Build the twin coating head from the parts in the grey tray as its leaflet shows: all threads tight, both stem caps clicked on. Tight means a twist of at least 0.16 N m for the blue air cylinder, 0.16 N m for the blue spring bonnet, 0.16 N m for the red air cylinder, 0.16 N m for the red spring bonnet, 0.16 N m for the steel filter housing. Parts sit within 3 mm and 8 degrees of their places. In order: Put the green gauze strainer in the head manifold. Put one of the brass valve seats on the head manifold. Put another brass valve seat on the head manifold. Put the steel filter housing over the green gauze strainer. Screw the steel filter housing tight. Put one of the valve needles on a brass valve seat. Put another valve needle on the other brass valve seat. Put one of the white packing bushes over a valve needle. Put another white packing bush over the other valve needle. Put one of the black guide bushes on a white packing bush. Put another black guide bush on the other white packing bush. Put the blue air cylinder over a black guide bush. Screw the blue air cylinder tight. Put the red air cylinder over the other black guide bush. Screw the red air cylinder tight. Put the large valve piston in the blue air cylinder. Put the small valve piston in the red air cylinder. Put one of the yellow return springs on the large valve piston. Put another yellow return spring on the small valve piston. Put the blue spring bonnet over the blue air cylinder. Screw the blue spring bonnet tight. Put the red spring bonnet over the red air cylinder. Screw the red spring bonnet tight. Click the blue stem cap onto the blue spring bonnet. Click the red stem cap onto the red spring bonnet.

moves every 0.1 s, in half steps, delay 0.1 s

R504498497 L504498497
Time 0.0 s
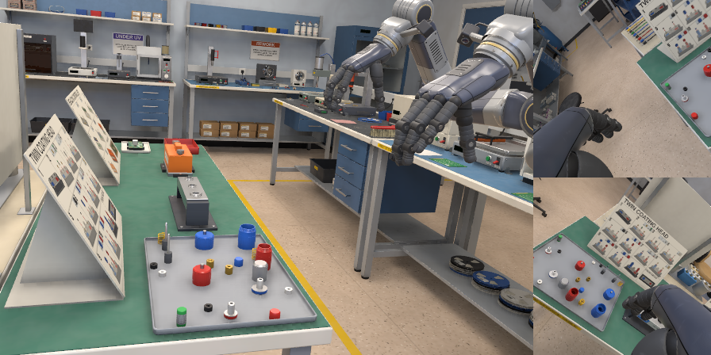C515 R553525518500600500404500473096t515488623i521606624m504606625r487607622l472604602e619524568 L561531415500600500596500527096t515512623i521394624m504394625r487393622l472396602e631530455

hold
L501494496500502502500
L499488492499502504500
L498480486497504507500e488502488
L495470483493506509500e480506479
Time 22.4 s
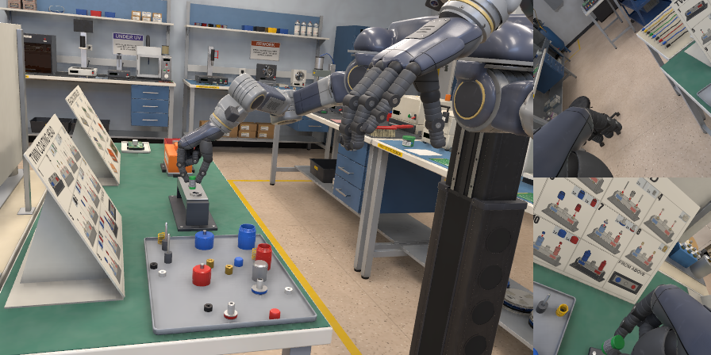C515 R463576530500600500400500502004t516534624i516561625m506545563r490543556l478542551e520540601 L538521388500600500597500526096t515512623i521394624m504394625r487393622l472396602e623518378

R487504604500528500500t500505499m500500502e552502534
R489510601500526500500e552502530
R490514593502522500500e547504524
R492516583502518500500i501494499m500500501r500500501l500499501e540506518
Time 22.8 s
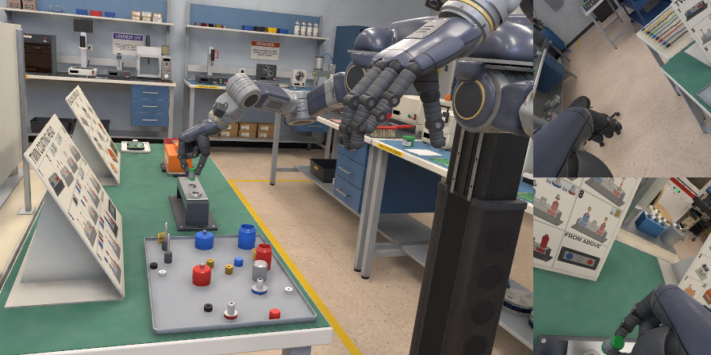C515 R460578552500600499403500523003t515535624i516561625m506544566r490542558l479541553e532540610 L538521388500600500597500526096t515512623i521394624m504394625r487393622l472396602e622518378

R494514560500514500500e528506511
R496512535
R498506514
R501500504
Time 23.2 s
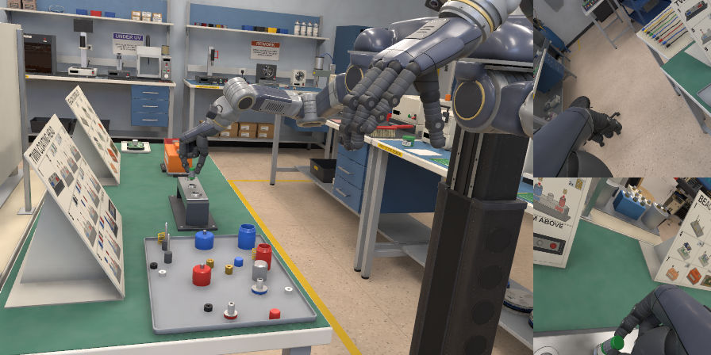C515 R458581565500600499406500533003t515534625i516561626m506544566r490542559l478540554e539542612 L538521388500600500597500526096t515512623i521394624m504394625r487393622l472396602e622518378

hold
hold
R502498500500502500500
R502500502
R504508501
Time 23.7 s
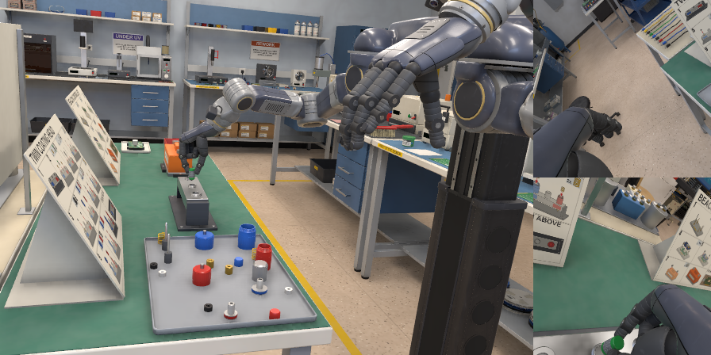C515 R458581566500600500406500533003t515534625i516561626m506544566r490542559l478540554e539542613 L538521388500600500597500526096t515512623i521394624m504394625r487393622l472396602e622518378

R504514501
R504518501
R504520501
R504516501
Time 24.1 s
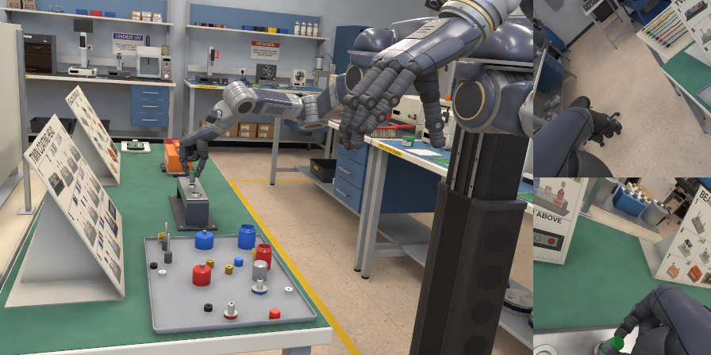C515 R458584566500600500406500534003t515534625i516561626m506544567r490542559l478540554e540543612 L538521388500600500597500526096t515512623i521394624m504394625r487393622l472396602e622518378

R502510502
hold
hold
hold
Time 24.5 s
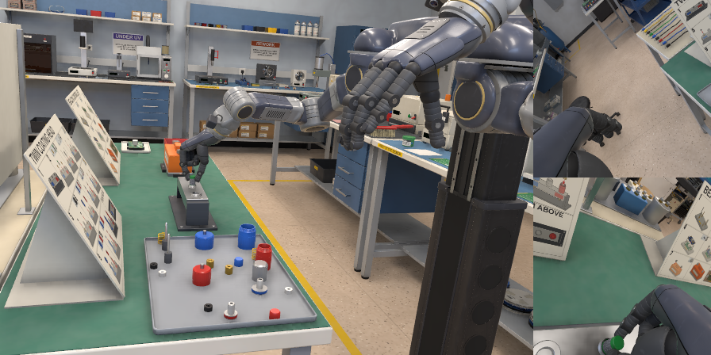C515 R459587566500600500406500534003t515534625i516561626m506544567r490542559l478540554e541545612 L538521388500600500597500526096t515512623i521394624m504394625r487393622l472396602e622518378

hold
hold
R502500498
hold
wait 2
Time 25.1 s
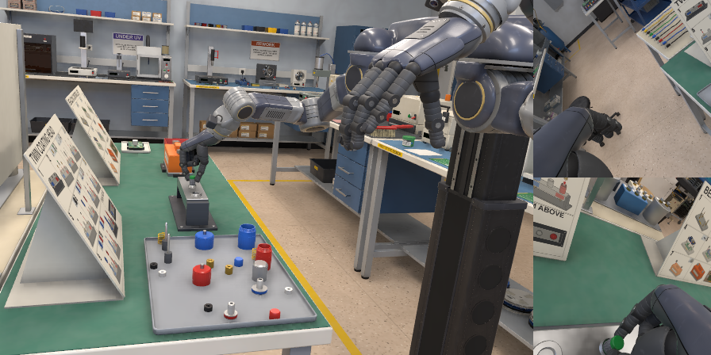C515 R459587566500600500406500534003t515534625i516561626m506544567r490542559l478540554e541545612 L538521388500600500597500526096t515512623i521394624m504394625r487393622l472396602e622518378

Rt500503499i500497499
Rt501500500i500499500
Rt500498500i500502500
Rt500497500i500503500
Rt500496500i500504500
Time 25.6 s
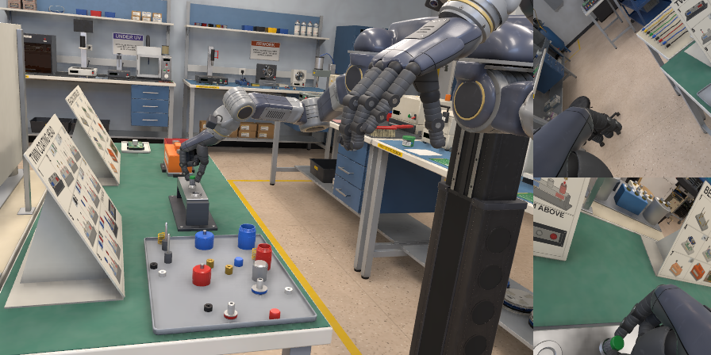C515 R459587566500600500406500534005t515533625i516562626m506544567r490542559l478540554e541545612 L538521388500600500597500526096t515512623i521394624m504394625r487393622l472396602e622518378

Rt500496500m500500501r500500501l500500501
Rt500498500i499501500m500500502r500499503l501499502
Rm500500502r500498503l501498503
R502492502m500500502r500498503l501499503
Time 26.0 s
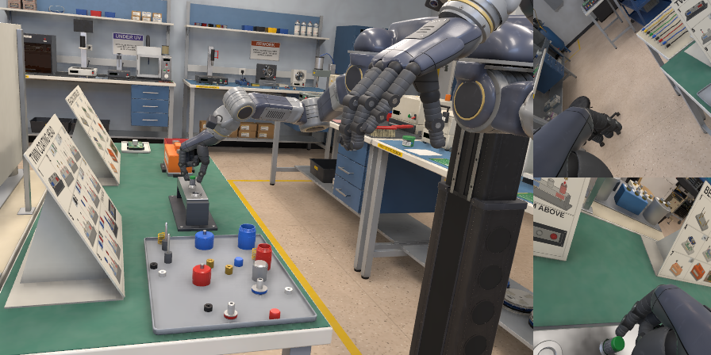C515 R459587566500600500406500534011t515529625i516565626m506544568r490541561l478540555e541545612 L538521388500600500597500526096t515512623i521394624m504394625r487393622l472396602e622518378

R502478502m500500502r500499503
R503468495500496500500t500497500i500502500m500500502e491480506
R507462485500490500500m500500502r500500502l500500501e489476506
R512466461500482500500m500500502l500500501e484482501
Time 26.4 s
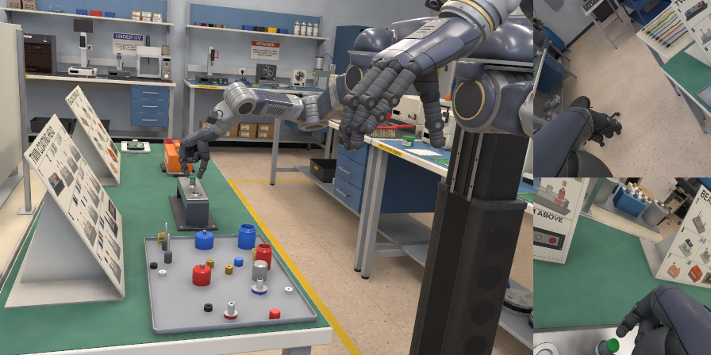C515 R459583565500600500405500533011t515529625i515566626m506544570r490540564l479539558e540543612 L538521388500600500597500526096t515512623i521394624m504394625r487393622l472396602e622518378

R519480434500474500500m500500502r500501501l500500501e477492494
R522492415500468500500m500500502e472498489
R523502411500464500500m500500502l500500501e469500485
R524506413500464500500m500500502e469502483
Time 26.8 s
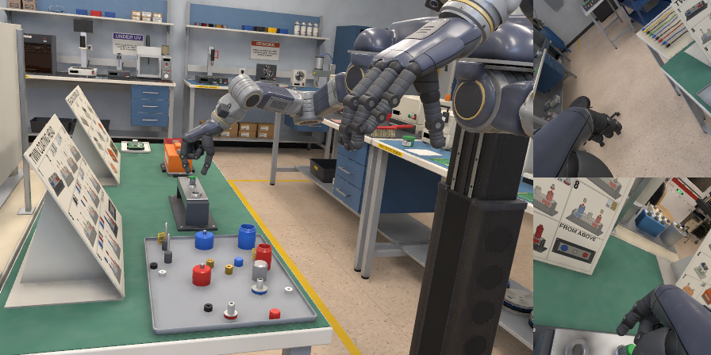C515 R462578553500600500401500515014t515526625i515567626m506544572r490540566l479539559e535540611 L538521388500600500597500526096t515512623i521394624m504394625r487393622l472396602e622518378

R523510419500464500500e471504483
R521510421498462500500e473504482
R521512423498462500500e472504480
R522514425500464500500e470504477
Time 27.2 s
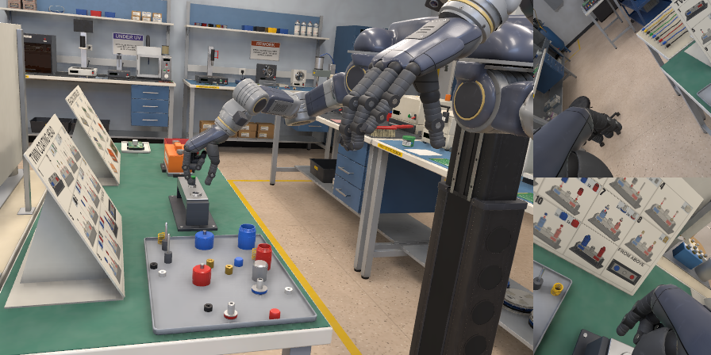C515 R466580534500600500401500487014t515526625i515568626m506543574r490541566l479539560e529541608 L538521388500600500597500526096t515512623i521394624m504394625r487393622l472396602e622518378

R520516428500464500500e469504475
R520518428498464500500e471504474
R520518426498464500500
R520520426500464500500
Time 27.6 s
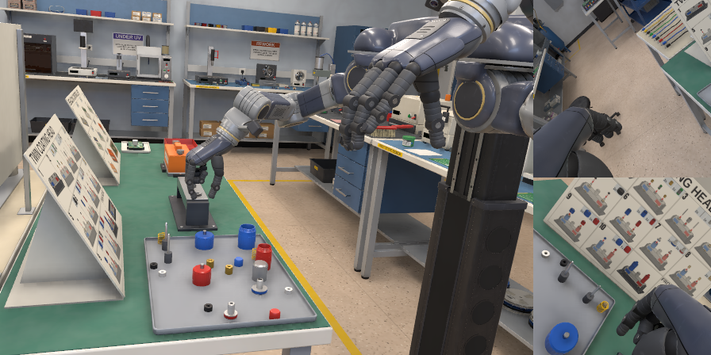C515 R471584518500600500408500460014t515526625i515568626m506543574r490541566l479539560e522541602 L538521388500600500597500526096t515512623i521394624m504394625r487393622l472396602e622518378

R522522425500462500500
R521526423498462500500e465504461
R521530419498464500500e464504455
R521534421498466500500e465506449
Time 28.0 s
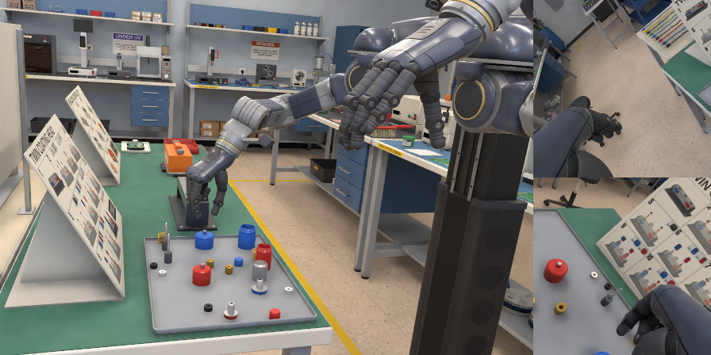C515 R475589501500600500423500436014t515526625i515568626m506543574r490541566l479539560e514543594 L538521388500600500597500526096t515512623i521394624m504394625r487393622l472396602e622518378

R521540423498468500500
R518538438498474502500
R511528460500484500500
R507518483500492500500
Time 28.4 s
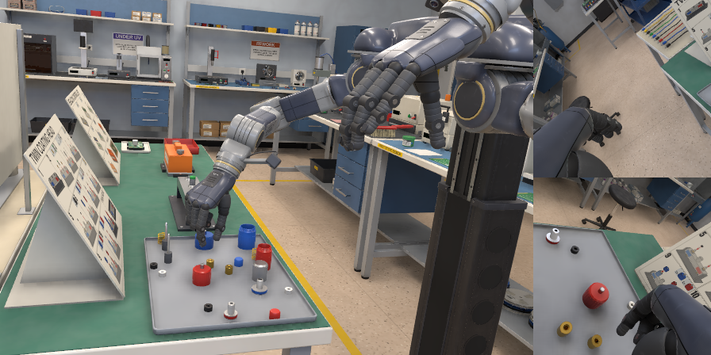C515 R479598484500600500440500420014t515526625i515568626m506543574r490541566l479539560e508545583 L538521388500600500597500526096t515512623i521394624m504394625r487393622l472396602e622518378

hold
R502500502
hold
hold
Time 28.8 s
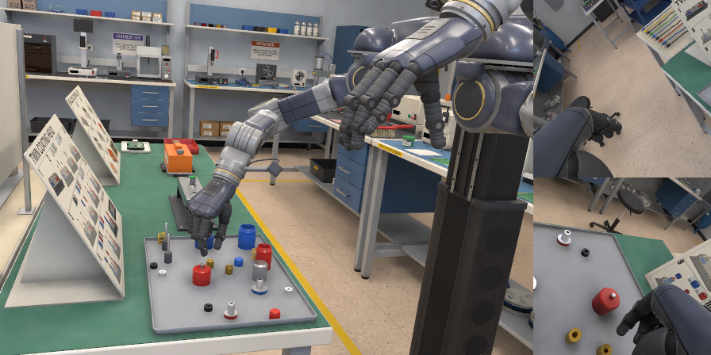C515 R479600481500600500443500418014t515526625i515568626m506543574r490541566l479539560e507546581 L538521388500600500597500526096t515512623i521394624m504394625r487393622l472396602e623518378

R500504502
R500512502
R501524504
R501530504
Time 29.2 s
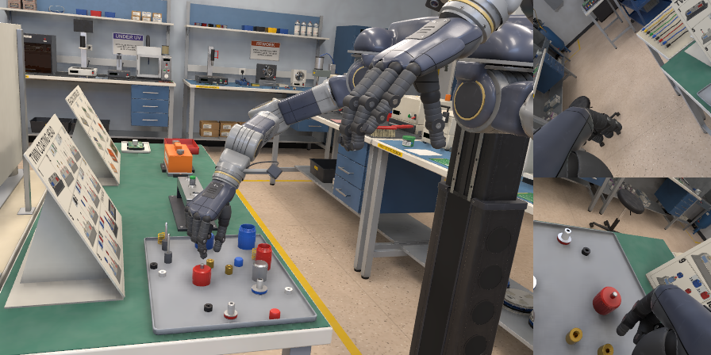C515 R479602481500600500443500418014t515526625i515568626m506543574r490541566l479539560e507546581 L538521388500600500597500526096t515512623i521394624m504394625r487393622l472396602e622518378

R501524504
R502516502
R502508502
hold
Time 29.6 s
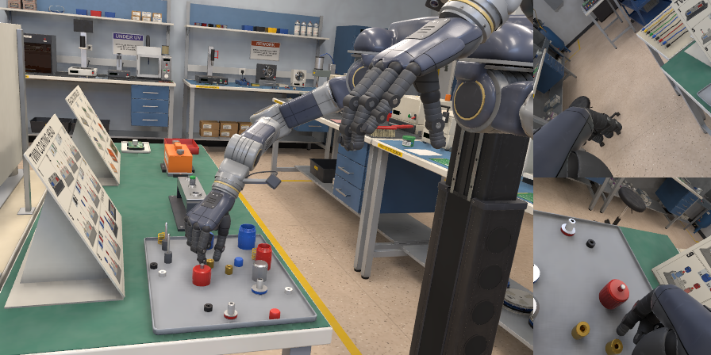C515 R479607482500600500443500418014t515526625i515568626m506543574r490541566l479539560e509549581 L538521388500600500597500526096t515512623i521394624m504394625r487393622l472396602e622518378

hold
Rt500505500i500494500
Rt500506500i500493500
Rt500506500i501492500
Rt500505500i501492500
